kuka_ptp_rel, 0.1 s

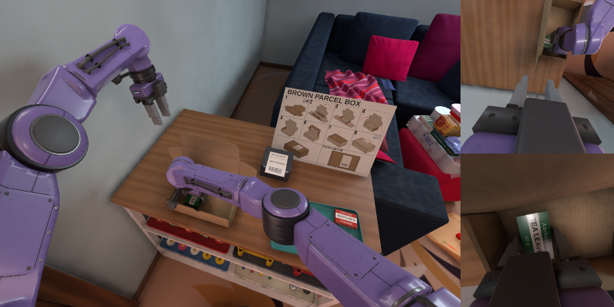R joints 68 -19 83 35 -91 -85 106, 551 112 821, 19 -8 -98, -36 -93 0, 65. L joints 113 5 28 30 17 -110 -67, 661 192 1118, -9 -13 -99, -93 36 4, 38. Torso joints 815. Base. Head -2 48. Camera 129 -3 1529, 67 -3 -75, -4 -100 0

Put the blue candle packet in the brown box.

R: PTP_REL {A1 1.78, A2 1.65, A3 0.33, A4 3.69, A5 1.60, A6 -2.21, A7 2.19}
L: PTP_REL {A1 0.10, A2 0.02, A3 -0.01, A4 0.17, A5 -0.04, A6 0.10, A7 -0.01}
